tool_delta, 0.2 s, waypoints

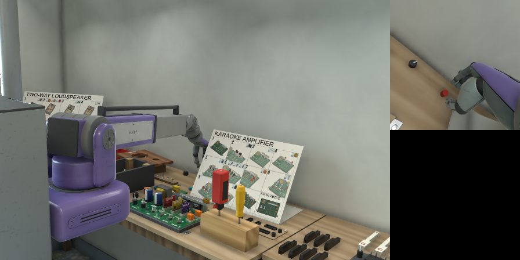R 46 550 1891, 1 100 -2, 68 1 73, 32, tips 15 24 122, 24 71 123, 6 71 122, -9 32 78, -18 32 70. Base. Camera 646, 1 21 98, 100 -3 0

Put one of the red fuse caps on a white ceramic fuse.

R483518527500502519501t500501500i500500501m500500500r500500499l501500500 B500500500
